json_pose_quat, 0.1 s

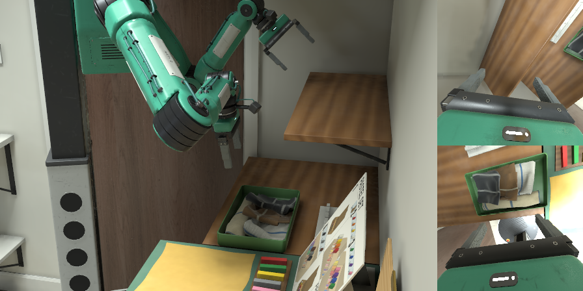R 354 -221 1022, 17 5 -98, -37 -92 -11, 110. L 604 53 1243, 68 -26 -69, -72 -5 -69, 110. Base. Camera 113 -1744 1629, 12 93 -35, 99 -13 -1
{"right": {"position": [0.354, -0.221, 1.022], "rotation": [0.041, -0.978, 0.192, -0.078], "gripper": 0.110}, "left": {"position": [0.604, 0.053, 1.243], "rotation": [0.169, -0.633, 0.667, -0.356], "gripper": 0.110}, "base": [0.000, 0.000, 0.000]}

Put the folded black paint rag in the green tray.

{"done": true}
